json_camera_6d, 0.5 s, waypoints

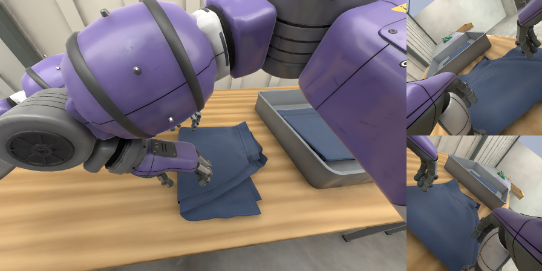R -43 95 307, 8 72 69, 95 -27 17, 52, tips 15 13 124, 21 80 125, 4 80 126, -12 81 121. L -66 -28 437, 8 72 69, -100 7 4, 52, tips 15 -13 124, 21 -80 126, 4 -81 125, -13 -81 122. Base. Head -9 43. Camera 1151, 0 -73 -68
{"right": {"position": [-0.043, 0.095, 0.307], "rotation": [-0.308, -0.637, 0.707, 0.948, -0.271, 0.168], "gripper": 0.052, "thumb": [0.015, 0.013, 0.124], "index": [0.021, 0.080, 0.125], "middle": [0.004, 0.080, 0.126], "ring": [-0.012, 0.081, 0.121]}, "left": {"position": [-0.066, -0.028, 0.437], "rotation": [0.018, 0.688, -0.726, -0.997, 0.070, 0.042], "gripper": 0.052, "thumb": [0.015, -0.013, 0.124], "index": [0.021, -0.080, 0.126], "middle": [0.004, -0.081, 0.125], "ring": [-0.013, -0.081, 0.122]}, "base": [0.000, 0.000, 0.000], "head": [-0.151, 0.752]}

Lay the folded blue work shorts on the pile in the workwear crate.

{"right": {"position": [-0.051, 0.130, 0.340], "rotation": [-0.308, -0.639, 0.705, 0.949, -0.264, 0.174], "gripper": 0.052, "thumb": [0.015, 0.013, 0.124], "index": [0.021, 0.080, 0.125], "middle": [0.004, 0.081, 0.126], "ring": [-0.012, 0.081, 0.121]}, "left": {"position": [-0.074, 0.010, 0.471], "rotation": [0.018, 0.687, -0.726, -0.997, 0.070, 0.042], "gripper": 0.052, "thumb": [0.015, -0.013, 0.124], "index": [0.021, -0.080, 0.125], "middle": [0.004, -0.080, 0.125], "ring": [-0.013, -0.081, 0.122]}, "base": [0.000, 0.000, 0.000], "head": [-0.154, 0.752]}
